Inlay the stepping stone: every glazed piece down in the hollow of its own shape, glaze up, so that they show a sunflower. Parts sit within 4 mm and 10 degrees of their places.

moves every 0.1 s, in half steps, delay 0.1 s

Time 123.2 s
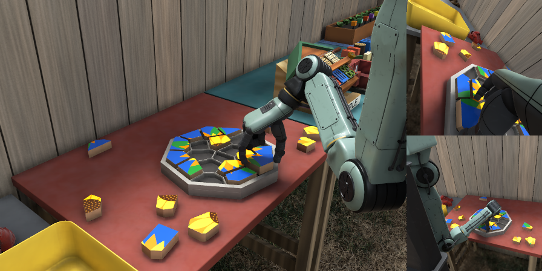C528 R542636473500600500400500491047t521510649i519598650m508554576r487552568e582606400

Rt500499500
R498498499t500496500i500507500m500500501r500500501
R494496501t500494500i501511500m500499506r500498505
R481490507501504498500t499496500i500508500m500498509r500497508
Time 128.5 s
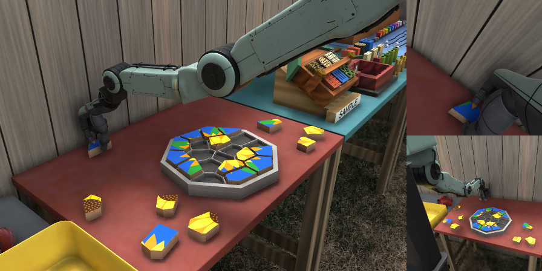C528 R422645512500600500424500565025t519524649i520583650m508552589r487549579e516566447

Rt500501500i500499500
Rt501507498i501492498m500500499r500500499
Rt501513497i502485496m500500496r500500496
Rt502518496i503481495
Rm500500496r500500496
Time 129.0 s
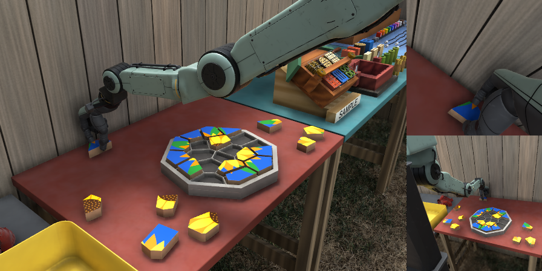C528 R422645512500600500424500565020t519527648i520580650m508553587r487549577e516566447

Rt501518496m500500496r500500497
Rm500500496r500500497
Rm500500496r500501497
hold
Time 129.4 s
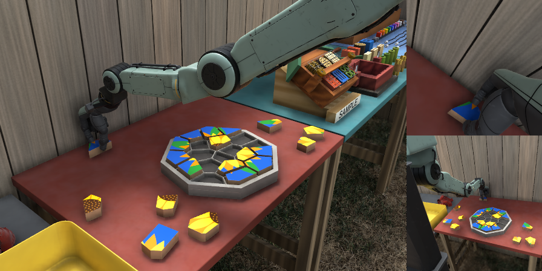C528 R422645512500600500424500565020t519527648i521580650m508553582r487549573e516566447

Rt502518496m500500496r500501497
hold
R500492500m500500497r500501497
R500484500m500501498
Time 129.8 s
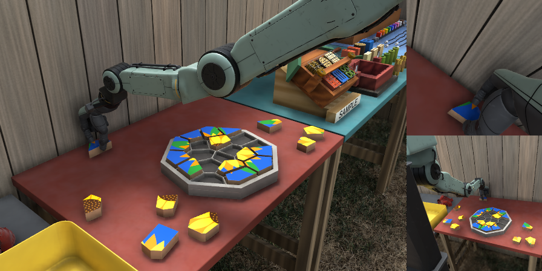C528 R422645512500600500424500565020t519527648i520580650m508553578r487550569e516566447

R501470498
R504460498
R512464493500504500500
R522474488500508500500
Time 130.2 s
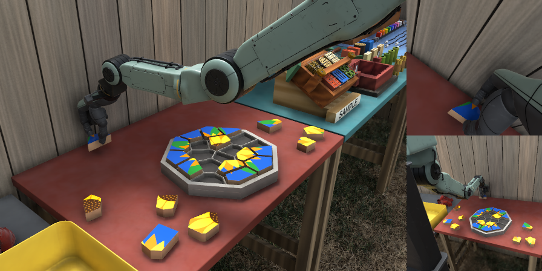C528 R422638511500600500424499565021t519527648i520580650m508554576r487551568e518569446

R535484479500512500500
R547486471500516500500
R556486467498518499500
R564482463498520499500
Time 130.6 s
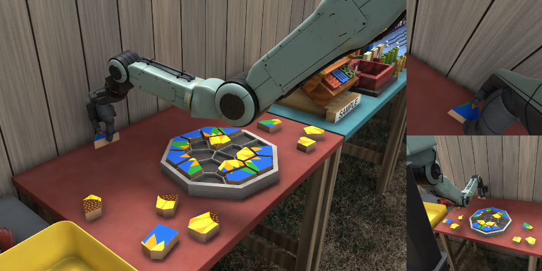C528 R431634506499600500431499573021t519527648i520580650m508554576r487551568e525579440

R569480459499522497500
R577482454499524497500
R587482449499528497500
R595486444499532497500
